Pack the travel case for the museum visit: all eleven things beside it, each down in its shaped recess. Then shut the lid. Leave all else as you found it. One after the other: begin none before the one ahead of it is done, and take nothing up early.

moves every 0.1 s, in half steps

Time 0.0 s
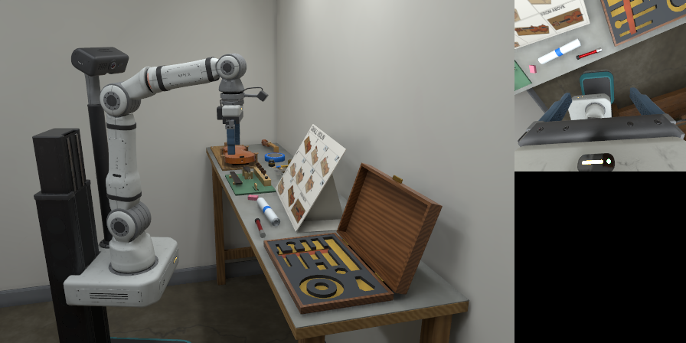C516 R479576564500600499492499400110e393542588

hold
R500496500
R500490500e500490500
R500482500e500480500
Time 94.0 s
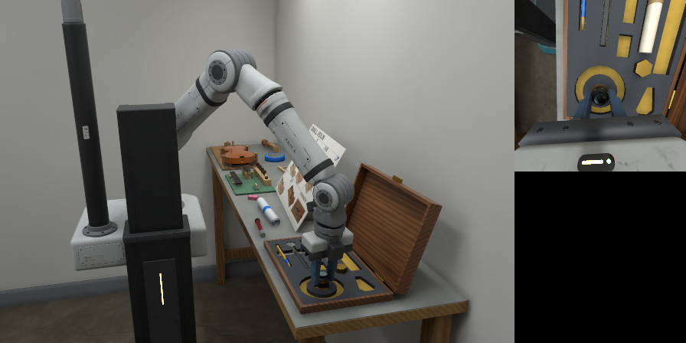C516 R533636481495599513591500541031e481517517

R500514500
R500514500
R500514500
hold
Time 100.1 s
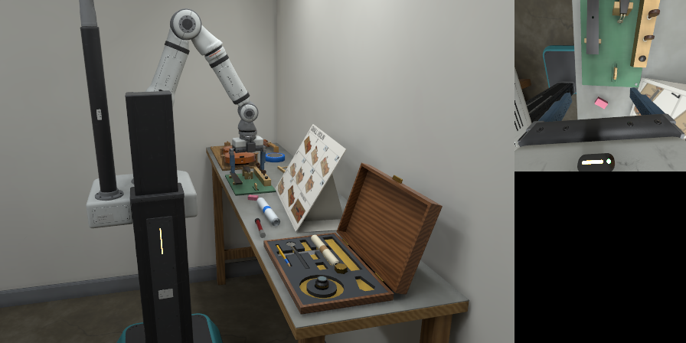C516 R487621662498600506593500536110e437487642

B531501505
B525502503
B517502501
B509502499
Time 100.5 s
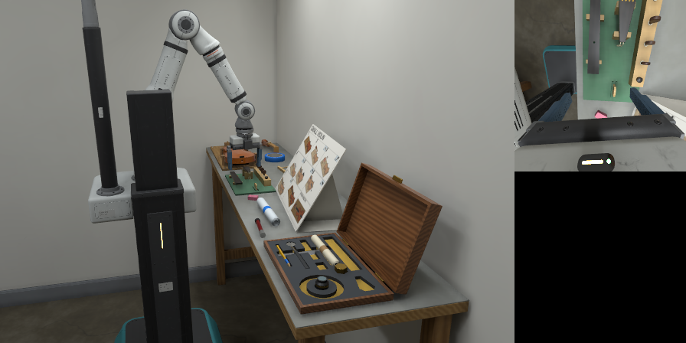C516 R484621672498600506593500537110e434487653

hold
hold
hold
R507500526 B500500500
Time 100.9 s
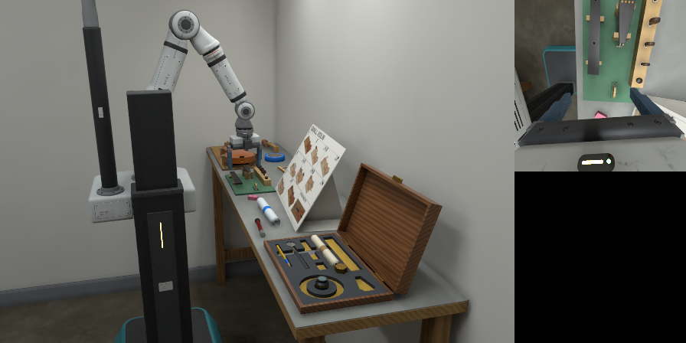C516 R484621672498600506593500537110e434487654

R516500552498502500500
R523500578498502500500
R526500593500504500500
R527500597500504500500
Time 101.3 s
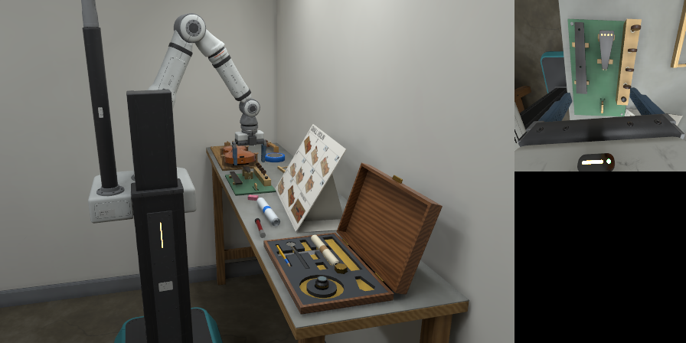C516 R489621690498600505594500534110e438489661

R529502600498504500500
R528500602
R529500600500504500500
R529500600500504498500
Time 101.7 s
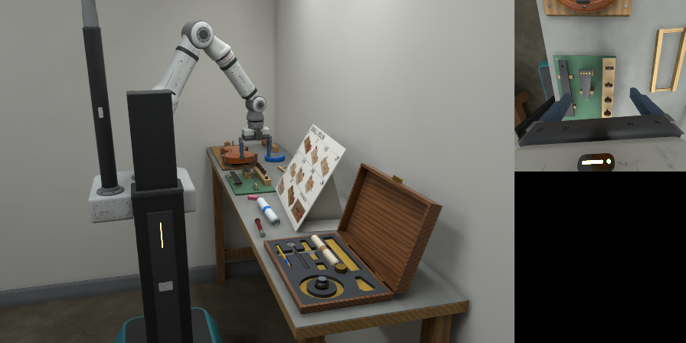C516 R496621712499600503595500531110e443495673

R530500600500504498500
R529500600
R529502600500502500500
R529502600498504500500
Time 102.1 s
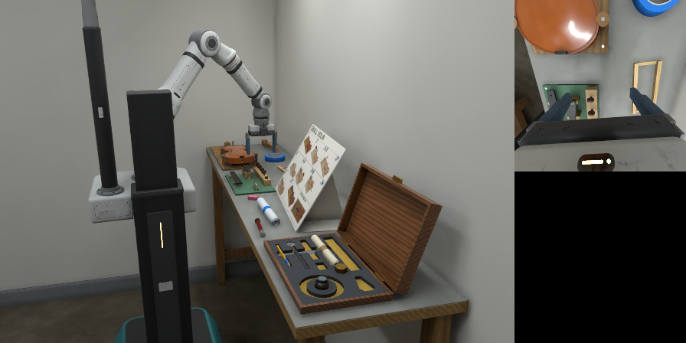C516 R502621734499600502596500529110e448503685

R529500600
R529500600500504500500
R529500600
R529502600500504498500
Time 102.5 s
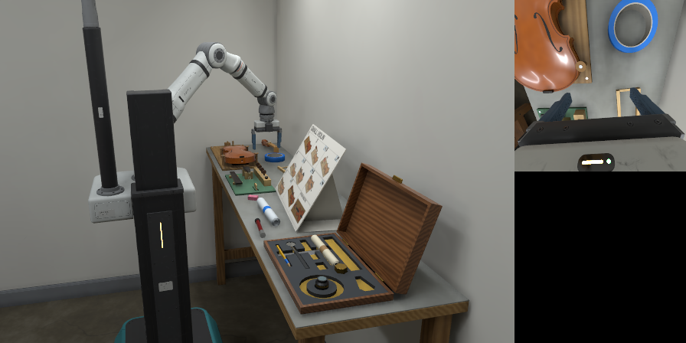C516 R509621756499600501596500527110e453514697

R529502600498504498500
R529500600
R529502600500504500500
R527508595500504500500
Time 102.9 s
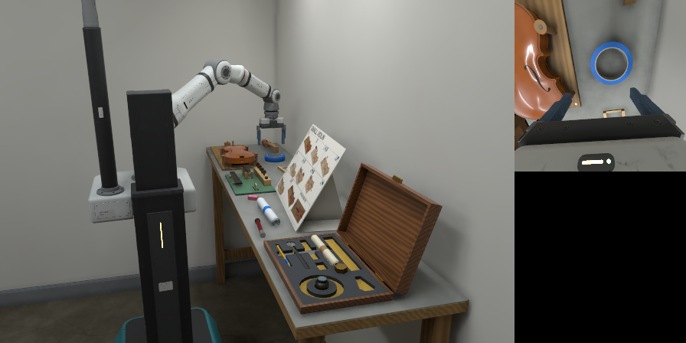C516 R515622777499600500597501524110e457531709

R525518585
R516528552500502498500
R506534520
R502520502
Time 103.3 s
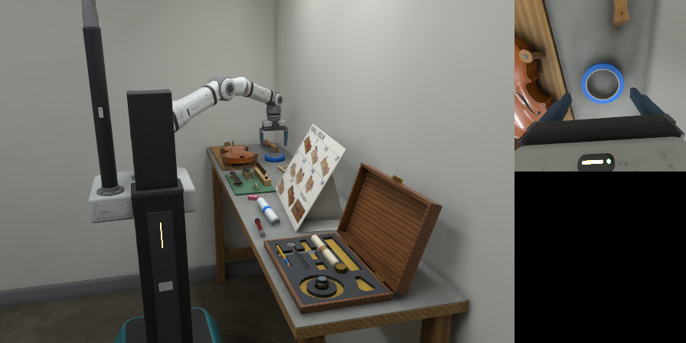C516 R518628787500600499597500522110e460548717

hold
hold
hold
hold
hold
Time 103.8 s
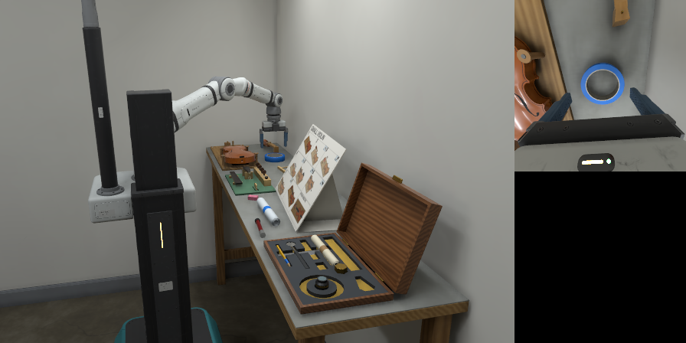C516 R518628787500600500597500523110e460548717

R506520499
R510540500
R508552502
R504550501
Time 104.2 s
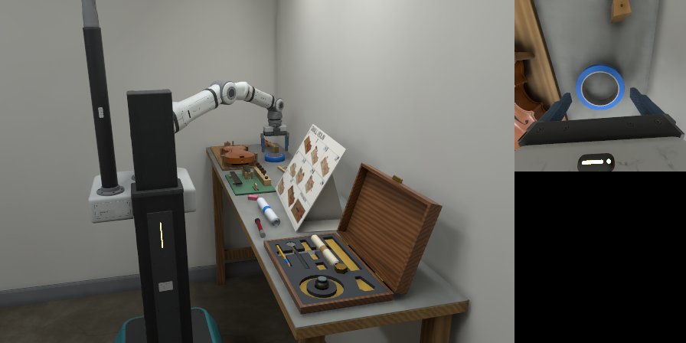C516 R519635787500600500597500523110e461553718

R500538500
R500528500
R500514500
hold
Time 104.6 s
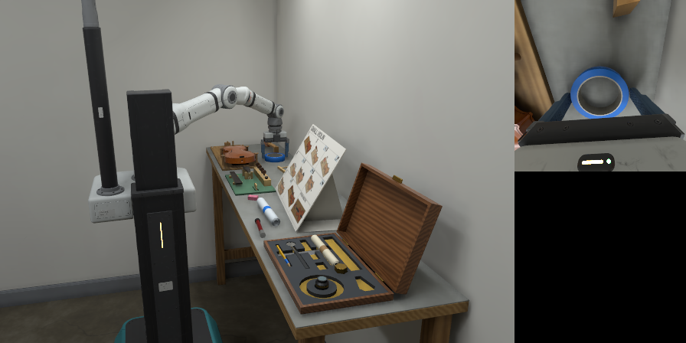C516 R519641787500600500597500523110e462557719

hold
R500498500500500500485
hold
hold
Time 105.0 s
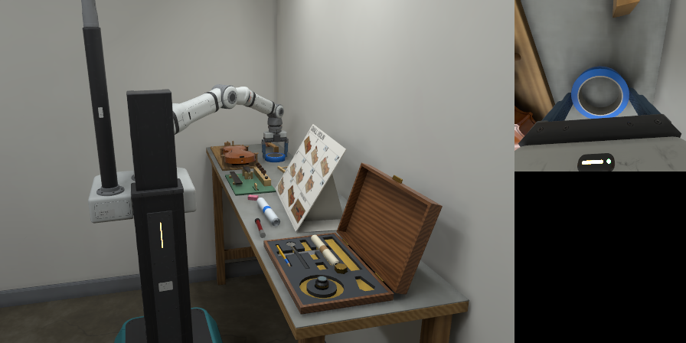C516 R519641787500600500597500523102e462557719

hold
hold
hold
R500472498
R498440498
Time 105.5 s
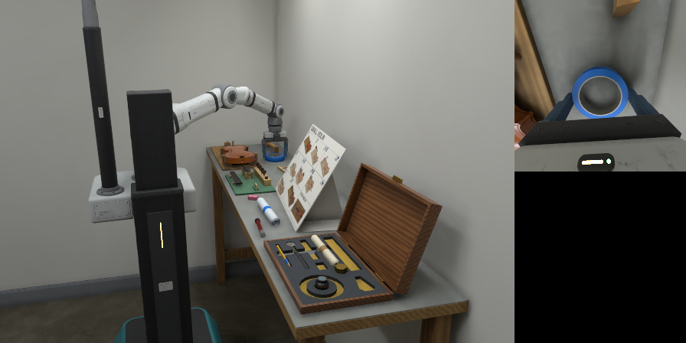C516 R520640787500600500597500523099e462556719

R498412489
R497404475
R494422442
R488448412
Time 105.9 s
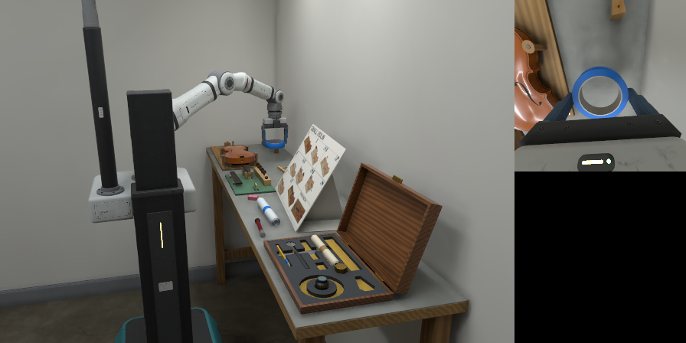C516 R519622780501600500597499522099e459539713

R482474396
R482490390
R484498390
R484498389
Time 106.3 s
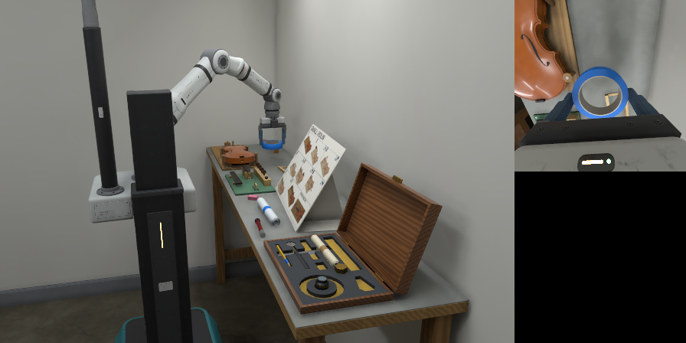C516 R515618760501600500597499523099e455518699

R484498389
R484498390
R484498390
R484498390
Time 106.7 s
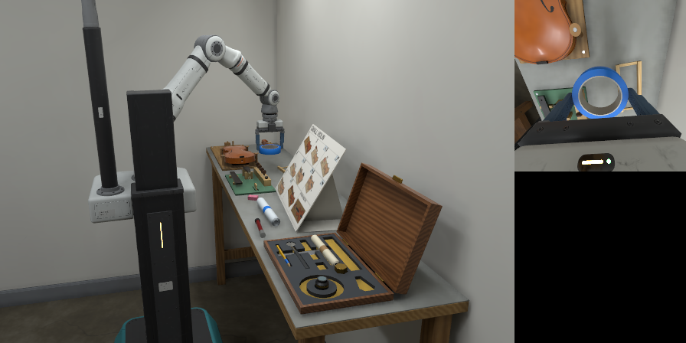C516 R511618733500600500597500523099e452506686

R484498390
R484500390
R484500389
R486498389
